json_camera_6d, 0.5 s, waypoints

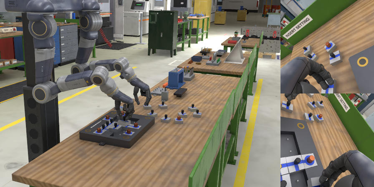R -74 108 1562, 0 96 27, 94 -9 34, 5, tips 15 36 124, 24 55 125, 6 56 126, -10 43 56, -22 41 51. L 10 50 1843, 1 96 28, -99 -3 15, 22, tips 15 -28 124, 24 -66 125, 6 -65 126, -10 -41 64, -22 -40 58. Base. Camera 640, 2 -96 -27
{"right": {"position": [-0.074, 0.108, 1.562], "rotation": [-0.352, -0.250, 0.902, 0.936, -0.093, 0.339], "gripper": 0.005, "thumb": [0.015, 0.036, 0.124], "index": [0.024, 0.055, 0.125], "middle": [0.006, 0.056, 0.126], "ring": [-0.010, 0.043, 0.056], "little": [-0.022, 0.041, 0.051]}, "left": {"position": [0.010, 0.050, 1.843], "rotation": [-0.150, 0.282, -0.948, -0.989, -0.032, 0.147], "gripper": 0.022, "thumb": [0.015, -0.028, 0.124], "index": [0.024, -0.066, 0.125], "middle": [0.006, -0.065, 0.126], "ring": [-0.010, -0.041, 0.064], "little": [-0.022, -0.040, 0.058]}, "base": [0.000, 0.000, 0.000]}

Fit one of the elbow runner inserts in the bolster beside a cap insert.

{"right": {"position": [-0.071, 0.070, 1.718], "rotation": [-0.442, -0.245, 0.863, 0.897, -0.139, 0.420], "gripper": 0.000, "thumb": [0.015, 0.046, 0.121], "index": [0.023, 0.052, 0.123], "middle": [0.006, 0.050, 0.122], "ring": [-0.010, 0.043, 0.056], "little": [-0.021, 0.041, 0.052]}, "left": {"position": [0.164, 0.031, 1.917], "rotation": [-0.133, 0.279, -0.951, -0.991, -0.035, 0.129], "gripper": 0.022, "thumb": [0.015, -0.028, 0.124], "index": [0.024, -0.066, 0.125], "middle": [0.006, -0.065, 0.126], "ring": [-0.010, -0.040, 0.065], "little": [-0.021, -0.039, 0.060]}, "base": [0.000, 0.000, 0.000]}
